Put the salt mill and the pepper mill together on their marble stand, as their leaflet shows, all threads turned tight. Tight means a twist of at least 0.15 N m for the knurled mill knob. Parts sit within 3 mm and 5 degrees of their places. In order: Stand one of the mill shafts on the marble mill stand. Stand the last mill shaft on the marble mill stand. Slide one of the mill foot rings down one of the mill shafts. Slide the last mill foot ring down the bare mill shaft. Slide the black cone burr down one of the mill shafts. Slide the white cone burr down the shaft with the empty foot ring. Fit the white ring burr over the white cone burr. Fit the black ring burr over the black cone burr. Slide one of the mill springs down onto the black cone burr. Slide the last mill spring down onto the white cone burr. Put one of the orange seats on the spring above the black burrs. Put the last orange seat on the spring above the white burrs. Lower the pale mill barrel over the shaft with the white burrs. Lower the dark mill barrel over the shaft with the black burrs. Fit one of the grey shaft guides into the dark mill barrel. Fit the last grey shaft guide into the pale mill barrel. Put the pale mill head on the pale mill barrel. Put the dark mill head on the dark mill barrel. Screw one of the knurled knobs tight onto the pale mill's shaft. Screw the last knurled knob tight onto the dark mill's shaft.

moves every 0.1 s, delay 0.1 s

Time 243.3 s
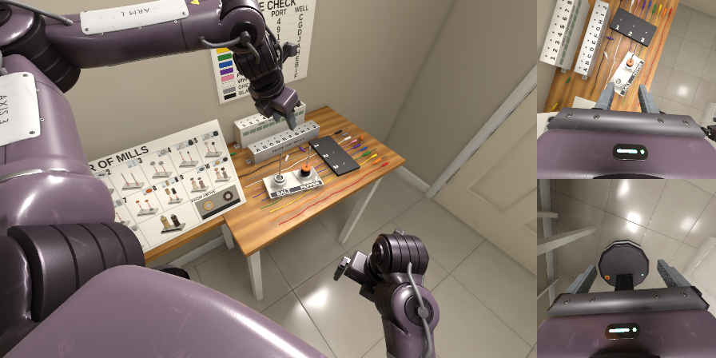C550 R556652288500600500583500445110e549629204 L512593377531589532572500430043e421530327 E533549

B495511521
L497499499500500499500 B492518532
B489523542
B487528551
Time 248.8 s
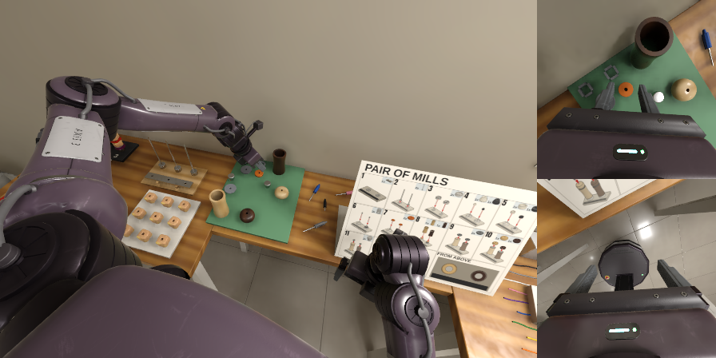C550 R556651288500600500583500445110e550629203 L493659400536589527558501419043e425557333 E533549

L500519498
L500513498500500500483
L500507498
L500504499
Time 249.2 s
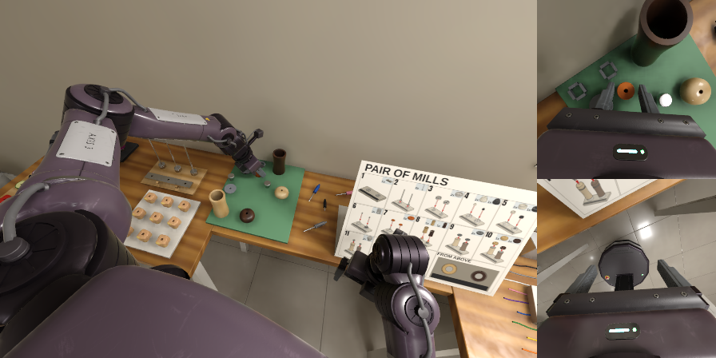C550 R556651288500600500583500445110e550629203 L493666400537589526558500419043e428560334 E533549

hold
hold
hold
hold
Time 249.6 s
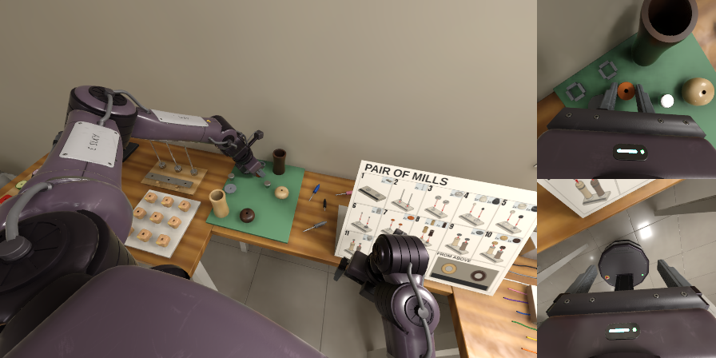C550 R556652288500600500583500445110e550629204 L493667400537589527558500419033e428560334 E533549

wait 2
L500494498
L500486499
L502473501500498500500
L504463502500496500500
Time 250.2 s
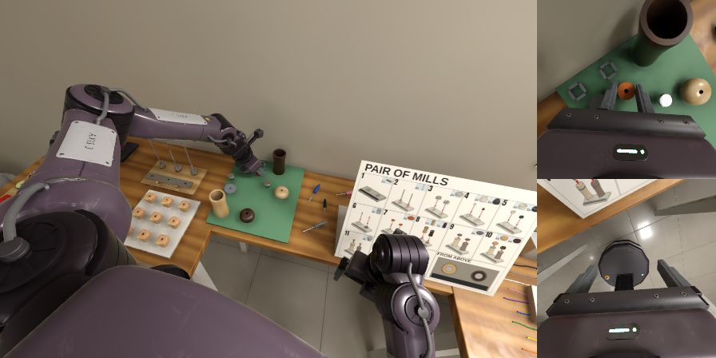C550 R556651288500600500583500445110e550629203 L493663400537589527559500419033e426557333 E533549

L508456505500492500500
L511453508500488500500
L512451507500486500500e506483502
L511450502500486501500
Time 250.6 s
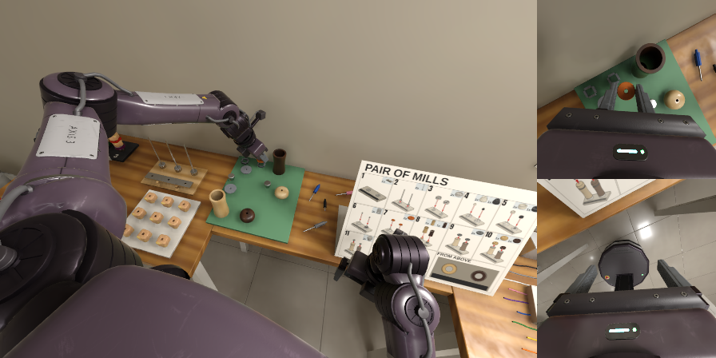C550 R556652288500600500583500445110e550629203 L497644403533589532570500428033e424551332 E533549

L509449496500486501500
L507449490500485500500
L505451485500485500500
L503453480500486500500
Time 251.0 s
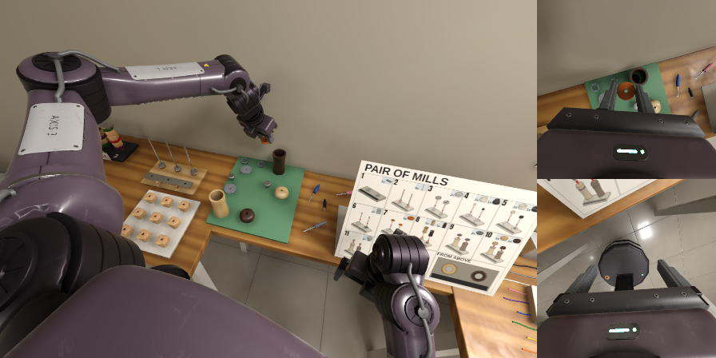C550 R556652288500600500583500445110e550629203 L500622401525589538584500446033e423544331 E533549

L501455475499487500500e500483497
L500457472499488501500
L500462472500489501500
L499468475500490501500e503485498
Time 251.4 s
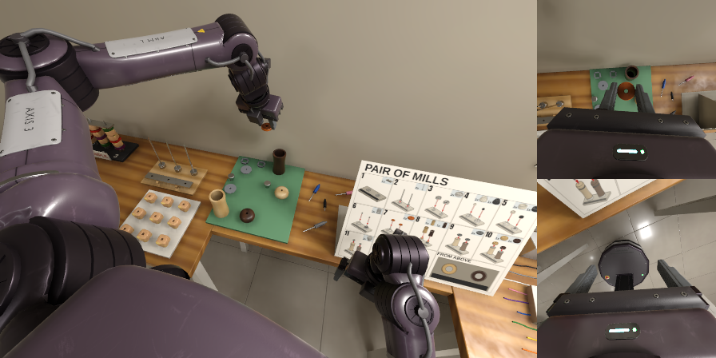C550 R556651288500600500583500445110e550629203 L500602391517589543593500463033e422537330 E533549

L499476480499493500500e504483497
L499483485499495500500e504484497
L500490490e504488498
L500494494500498500500e503492499
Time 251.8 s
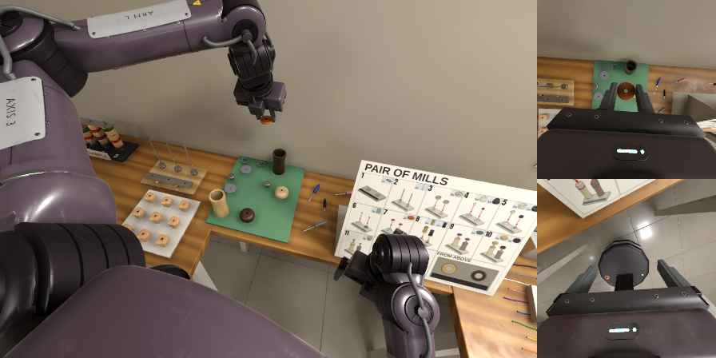C550 R556651288500600500583500445110e550629204 L499593384513589544596500473033e422531328 E533549

L500497496500499500500
hold
hold
hold
B501497494
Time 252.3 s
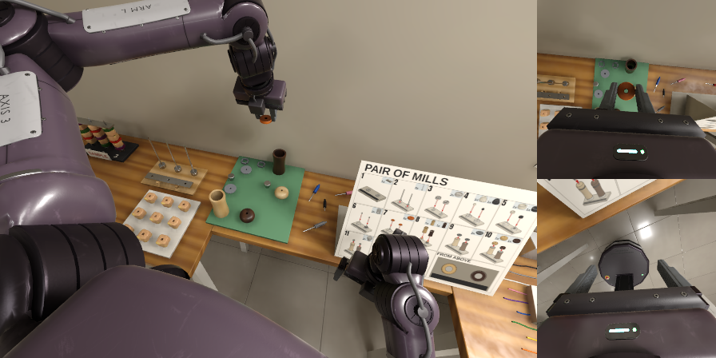C550 R556652288500600500583500445110e550629204 L499592383512589544596500474033e422530328 E533549

B503492485
B506485474
B508479463
B510474453
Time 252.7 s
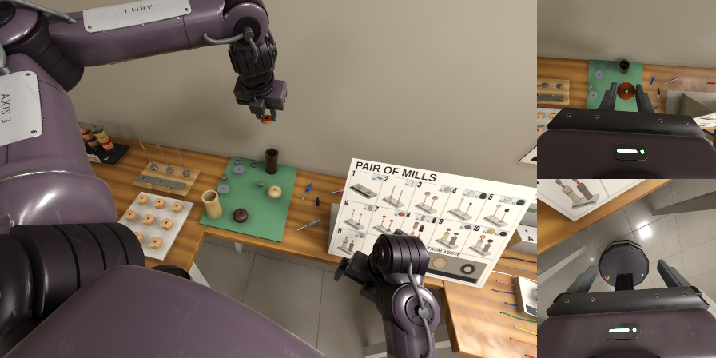C550 R557651288500600500583499445110e552629202 L500592383513589544596499473033e428530329 E533549

B512470445
B513466438
B513462432
B514460427
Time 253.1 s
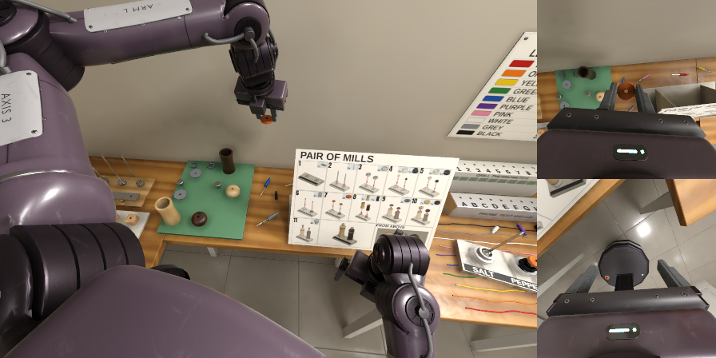C550 R556652288500600500583500445110e552629201 L500592382512589543596500474033e428530329 E533549

B514458424
B514458423
B515458423
B515459425
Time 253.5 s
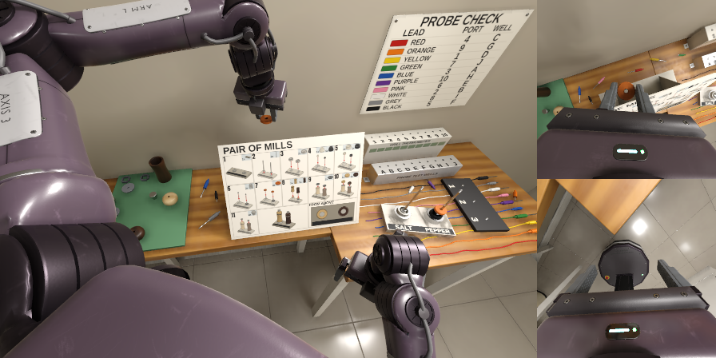C550 R556652288500600500583500445110e551629201 L499592382512589544596500474033e428530329 E533549

R499499499 B514460428
B513463433
B512467440
B510471448
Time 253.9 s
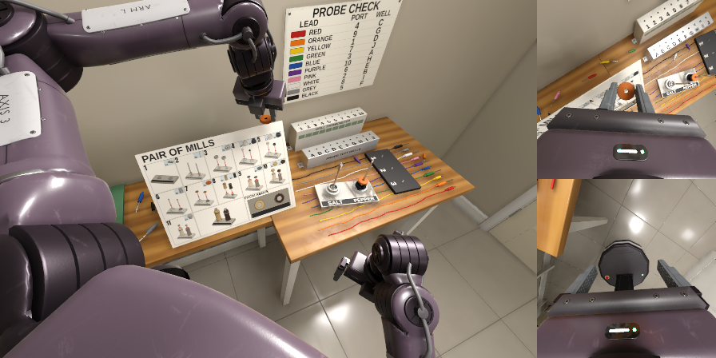C550 R555652288500600500583500445110e550629202 L499592382512589544596500474033e425530328 E533549

B509476456
B507482465
B505487476
B503493487
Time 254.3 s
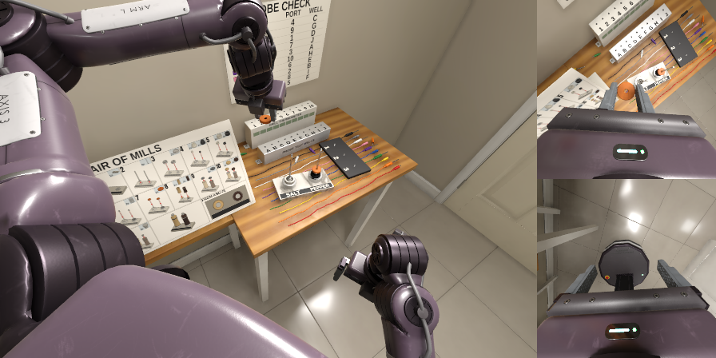C550 R555652288500600500583500445110e549629203 L499592383512589544596500474033e422530328 E533549

hold
hold
hold
hold
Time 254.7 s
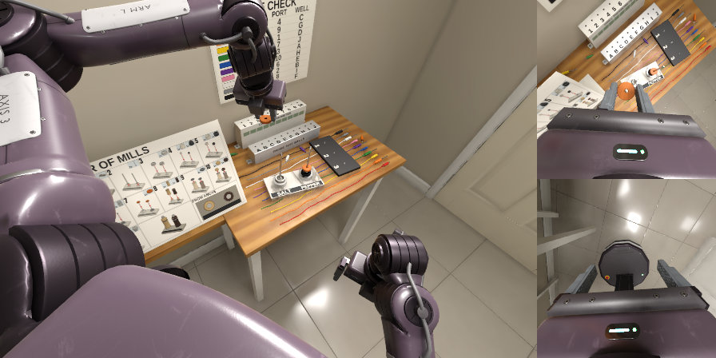C550 R556652288500600500583500445110e550629203 L499592383512589544596500474033e422530328 E533549

hold
hold
hold
hold
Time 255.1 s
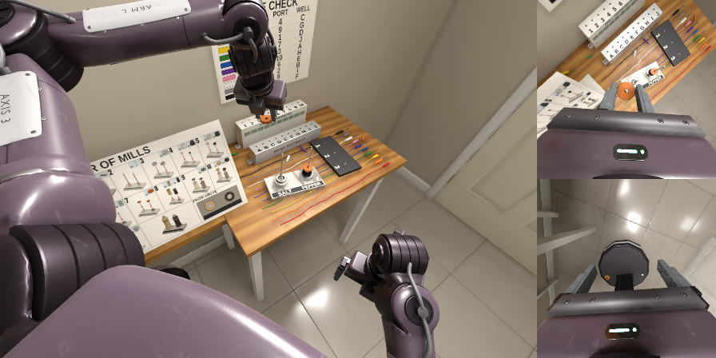C550 R556652288500600500583500445110e549629204 L499592383512589544596500474033e422530328 E533549

hold
hold
L503505498500499500500e505496501
L506512498500497500500e509494502
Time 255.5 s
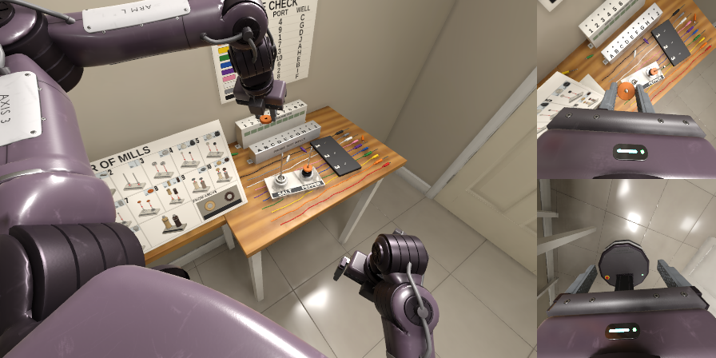C550 R556652288500600500583500445110e550629204 L500592383512589544597500474033e423530328 E533549

L510522497501495500500e514497506
L513531497501493500500
L516539497500492500500
L517542497500492500500
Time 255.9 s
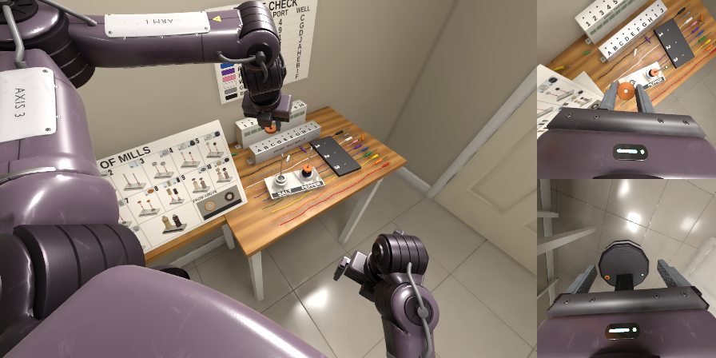C550 R556652288500600500583500445110e550629204 L504605382508589545598500482033e431530332 E533549

L515538497500493500500
L512531497500494500500
L508522497501495500500
L506514497501497499500
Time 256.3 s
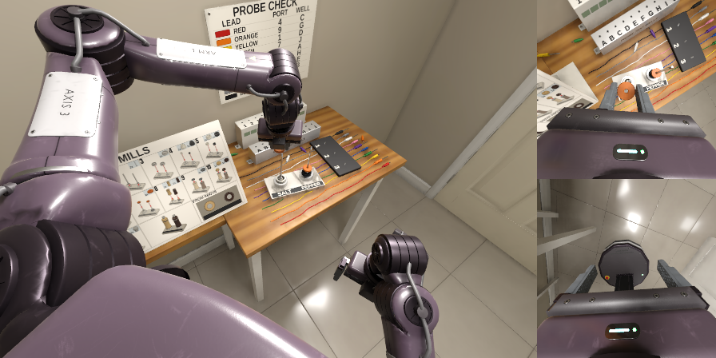C550 R556652288500600500583500445110e549629203 L510621382503589545600500493033e441535335 E533549

L503508498
L501504498500499500500
L501501499
hold
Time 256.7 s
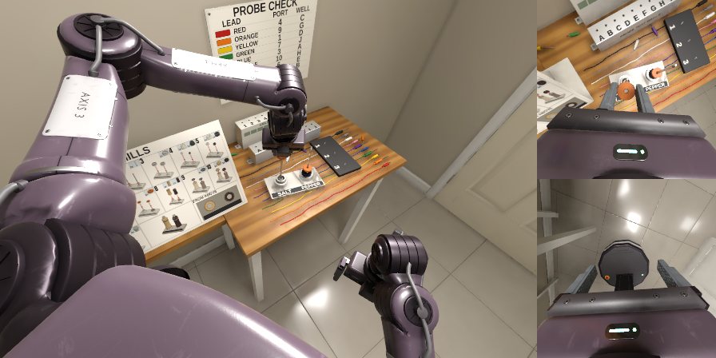C550 R556652288500600500583500445110e550629203 L511624381502589546600500495033e443536336 E533549

hold
hold
hold
L500499499
L500500501
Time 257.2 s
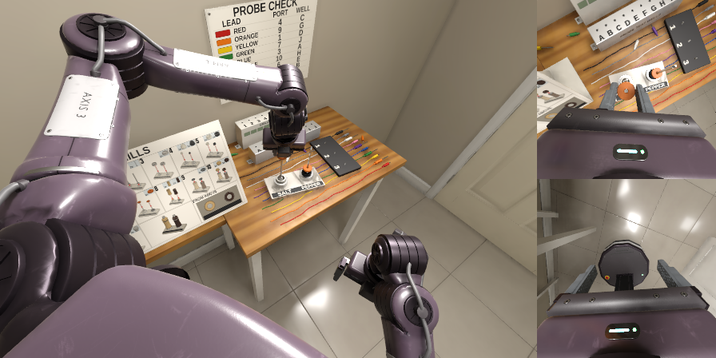C550 R556652288500600500583500445110e549629203 L511624382502589546600500495033e443536336 E533549

L501500503
L501500504
L501500504
L500500503
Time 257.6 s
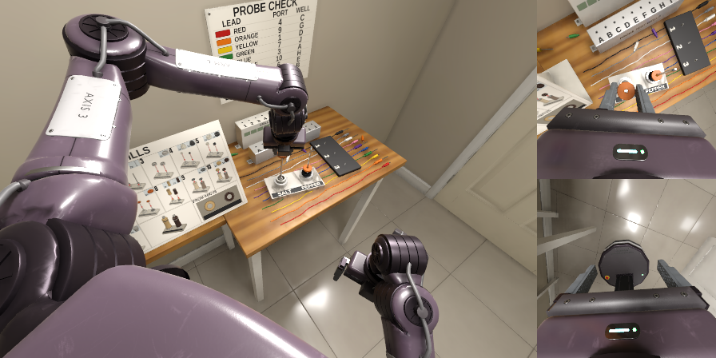C550 R556652288500600500583500445110e549629203 L512625384502589546600500495033e443536336 E533549

L500500503
L501501504
L501501504
L501501503
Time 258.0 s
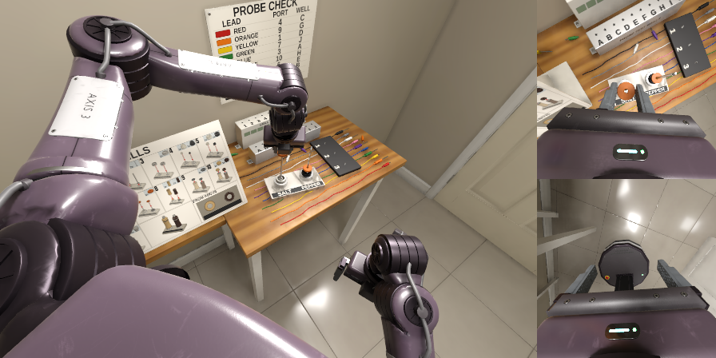C550 R556652288500600500583500445110e549629203 L512626386502589546600500495033e444537337 E533549

L500502502
L500503501
L500503500
L500503499
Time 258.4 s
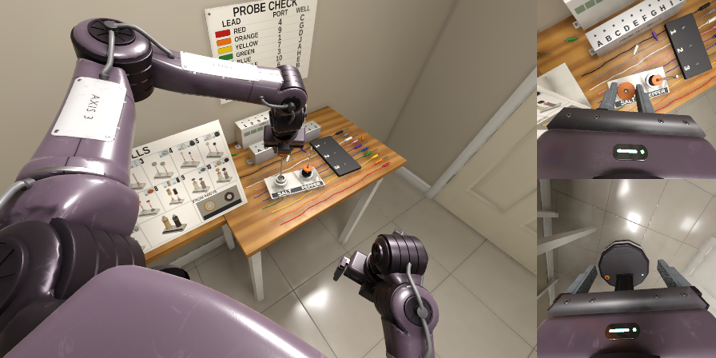C550 R556652288500600500583500445110e549629203 L512627387502589546600500495033e444538337 E533549

L500503498
hold
hold
hold
L500505499
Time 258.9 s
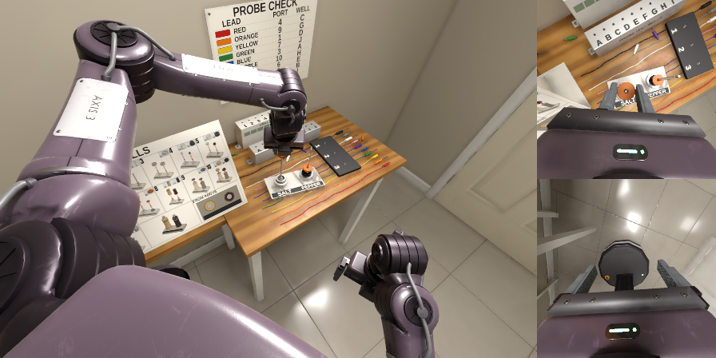C550 R556652288500600500583500445110e549629203 L512628387502589546600500495033e445538337 E533549

L500513499
L500525499500501500500
L500533498
L501537498
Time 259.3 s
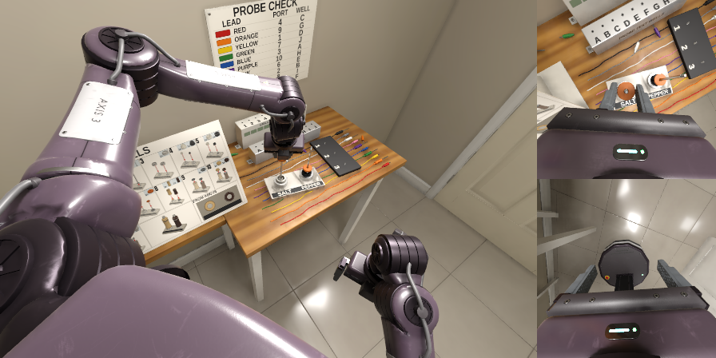C550 R556652288500600500583500445110e549629203 L512637388502589545600500495033e446543338 E533549

L501534499
L500526498
L500518498
L500511498
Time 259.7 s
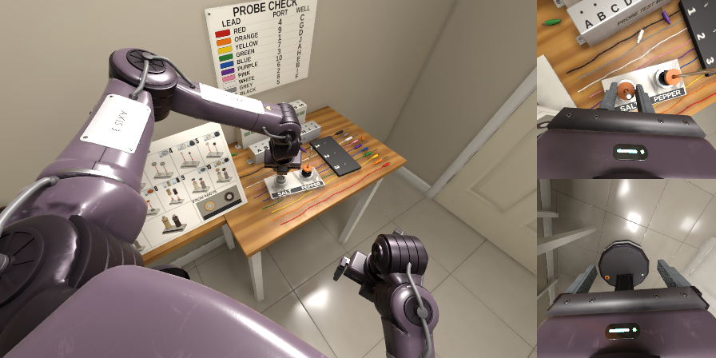C550 R556652288500600500583500445110e549629203 L512651387502589545600500495033e449549339 E533549

L500506498500500500510
hold
hold
hold
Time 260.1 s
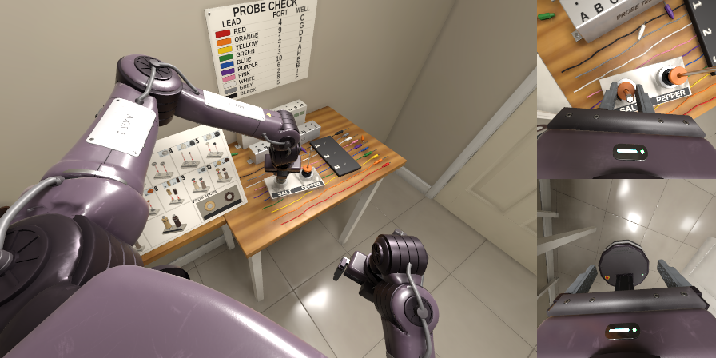C550 R556652288500600500583500445110e549629203 L512653387502589545600500495033e450550339 E533549

hold
hold
L500499499
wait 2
L500493494
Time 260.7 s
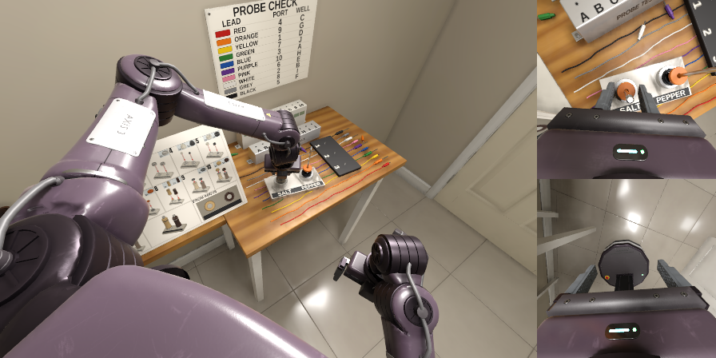C550 R556652288500600500583500445110e549629203 L512653387502589545600500495043e450550339 E533549

L500486489500500500518
L500475484500501500500
L500467482500502500500
L501465491500504500500
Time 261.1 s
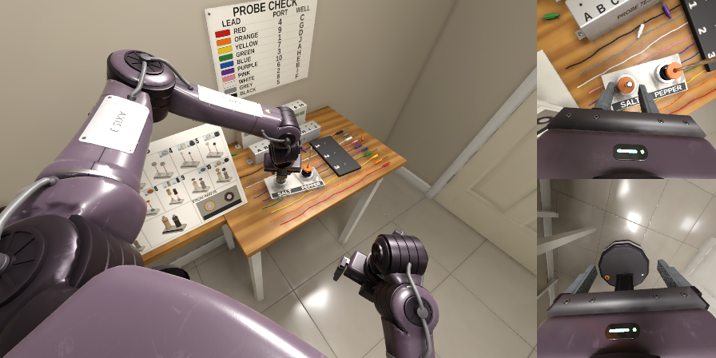C550 R556652288500600500583500445110e549629203 L512646382503589545600500494043e445546338 E533549

L502464502500507500500
L501458507500510501500
L499452506500512501500
L495449497500513500500e477482490
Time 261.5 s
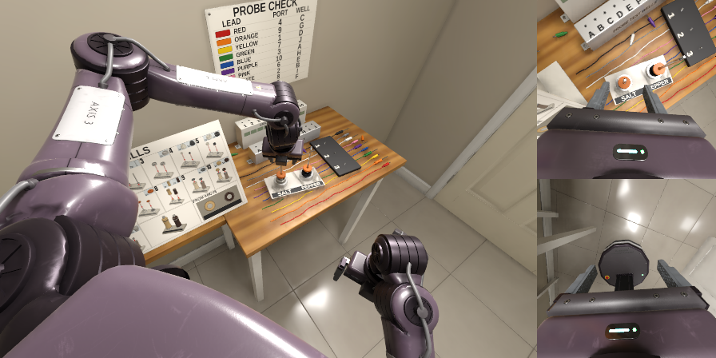C550 R556652288500600500583500445110e549629203 L512628383508589545598500481061e438539336 E533549

L491449487500513500500e472483487
L487453478500512500500e470489486
L485457473500511500500e470493485
L485463472500509500500
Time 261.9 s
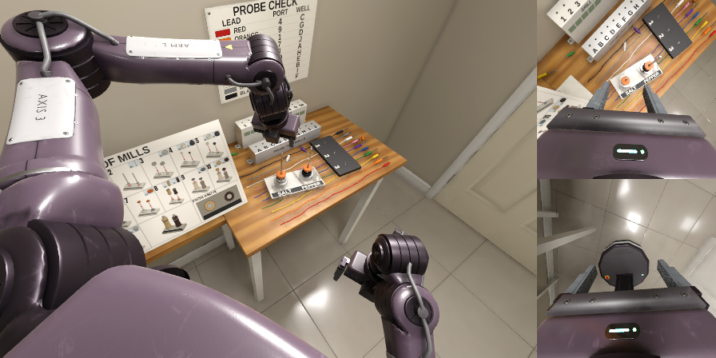C550 R556651288500600500583500445110e549629204 L508607377517589542593500463061e424533329 E533549

L486469473499508500500
L489477479499506501500
L492484485500504501500
L496491490
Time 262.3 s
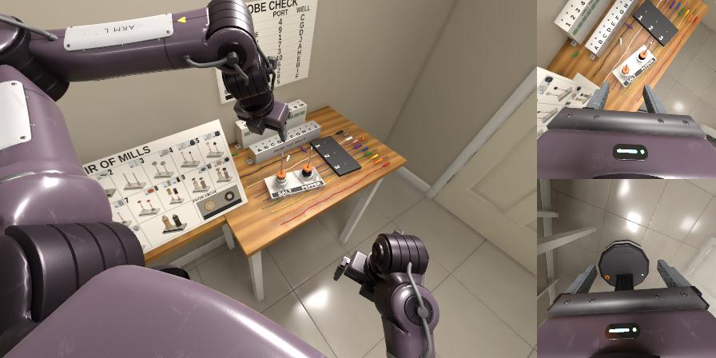C550 R556651288500600500583500445110e550629204 L502594368521589540588500453061e415534325 E533549

L498495493500501500500
L499497496
hold
hold
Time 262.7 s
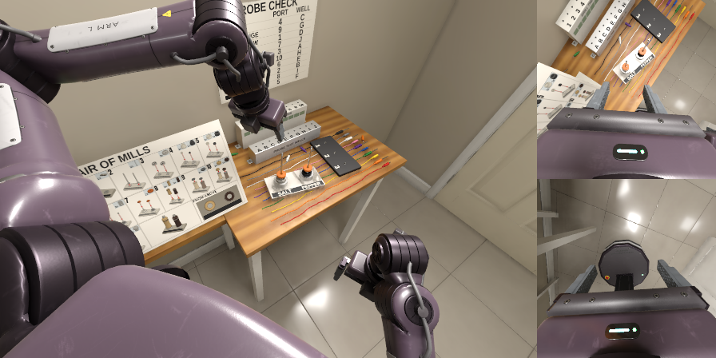C550 R556651288500600500583500445110e550629204 L501593366522589540587500451061e414534324 E533549

hold
B499501502
B498506510
B495512521
B492517532
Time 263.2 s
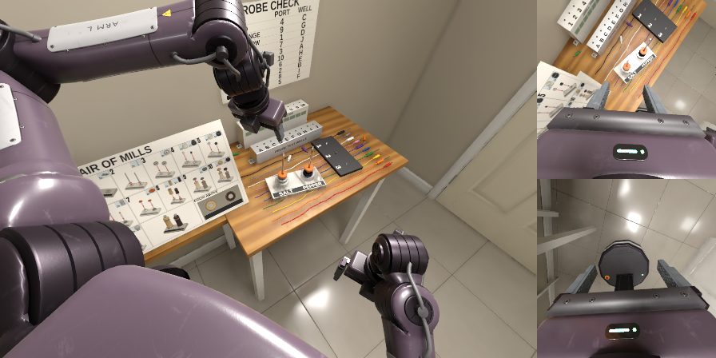C550 R555652289500600500583500445110e547629205 L500593366522589540587501451061e410534324 E533549

B490523541
B488528550
B485532559
B483535566
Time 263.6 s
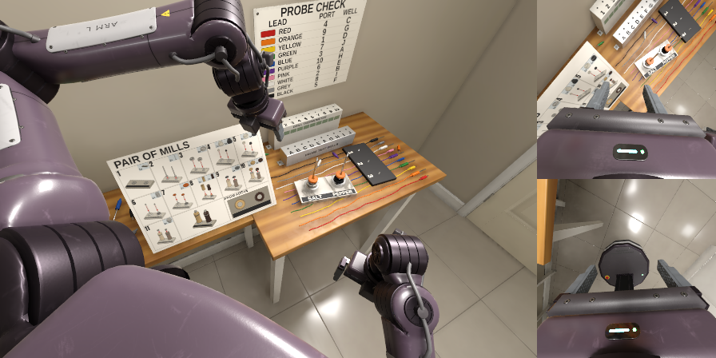C550 R555652288500600500583500445110e547629205 L500593366522589540587500451061e409534322 E533549

B481538570
B480540574
B480542576
B480542578
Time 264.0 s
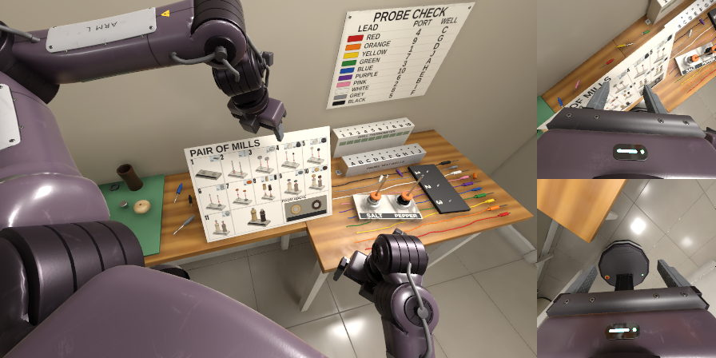C550 R555651288500600500583500445110e547629206 L500593365522589540587500451061e408534322 E533549

B479541577
B480540574
B482538570
B484534564
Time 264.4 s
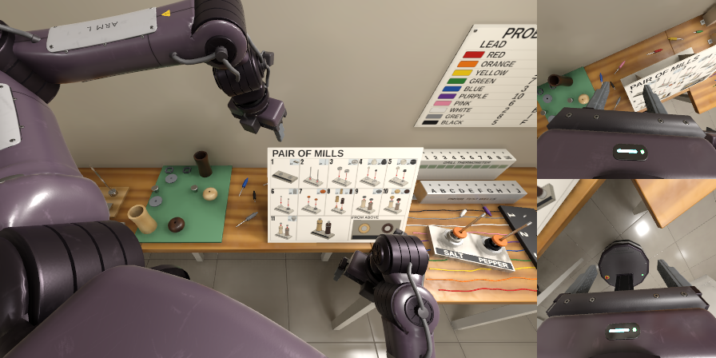C550 R556651288500600500583500445110e548629205 L501593365522589540587500451061e410534322 E533549

B485531557
B487527549
B490522540
B493516531
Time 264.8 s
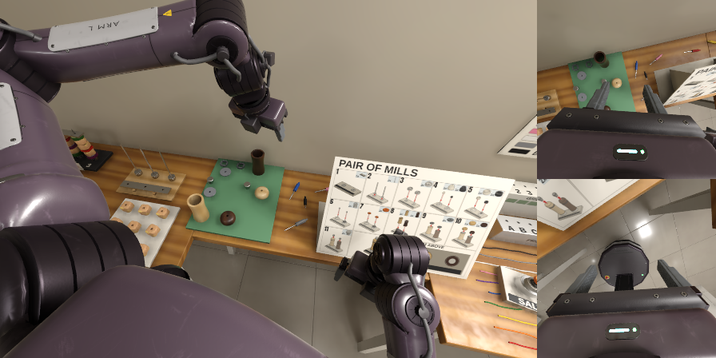C550 R556651288500600500583500445110e549629204 L501593365522589540587500451061e413534323 E533549

B496511520
B498505509
hold
hold
